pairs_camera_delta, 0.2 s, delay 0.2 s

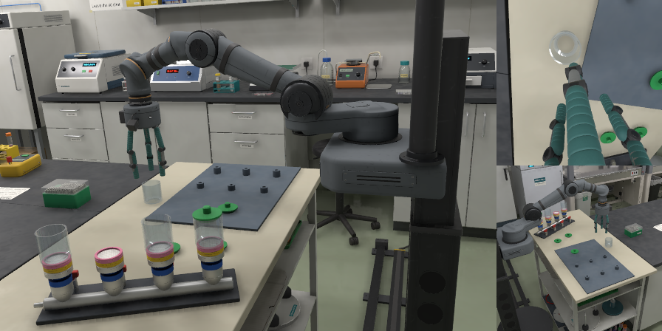R -291 15 1422, 6 95 31, 80 -23 55, 71. Base. Camera 564, -6 -95 -31

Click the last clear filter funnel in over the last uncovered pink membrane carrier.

position x=-13 y=+9 z=+65 rotation rx=+0.1 ry=-0.4 rz=+0.5
